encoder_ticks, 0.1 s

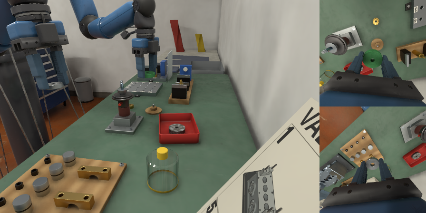R joints 24 -10 134 0 -115 0, 351 -333 221, 15 -6 -99, 40 92 0, 36. L joints -28 16 93 0 -109 0, 477 4 165, 0 0 -100, 47 88 0, 53. Torso joints 845. Camera 672 -726 340, -19 91 -38, 98 19 -2
2316,1937,3569,2048,743,2047,36,1728,2233,3101,2047,812,2050,53,845

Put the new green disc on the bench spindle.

2317,1936,3570,2049,743,2047,26,1659,2247,3121,2047,777,2050,42,845
